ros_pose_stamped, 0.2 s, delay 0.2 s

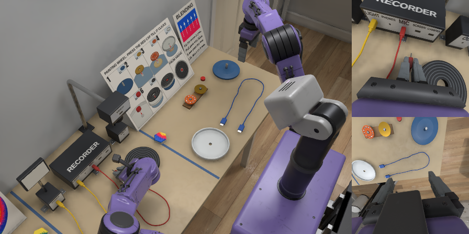R 420 -565 250, 0 0 -100, 0 -100 0, 94. L 616 68 29, 71 1 -70, 1 -100 0, 12. Base. Camera 61 468 1172, 36 -51 -78, -84 -55 -2
right_pose: {position: {x: 0.4202, y: -0.5646, z: 0.2497}, orientation: {x: -1.000, y: 0.000, z: 0.000, w: 0.000}}
right_gripper: {position: 0.0940}
left_pose: {position: {x: 0.6158, y: 0.0680, z: 0.0289}, orientation: {x: -0.923, y: -0.003, z: -0.385, w: 0.002}}
left_gripper: {position: 0.0119}
base: {forward: 0.0000, left: 0.0000, turn_left: 0.000}

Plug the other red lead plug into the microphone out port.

right_pose: {position: {x: 0.4198, y: -0.5646, z: 0.2499}, orientation: {x: -1.000, y: 0.000, z: 0.000, w: 0.000}}
left_pose: {position: {x: 0.5965, y: 0.0195, z: 0.1070}, orientation: {x: -0.924, y: 0.008, z: -0.382, w: -0.002}}
left_gripper: {position: 0.0000}
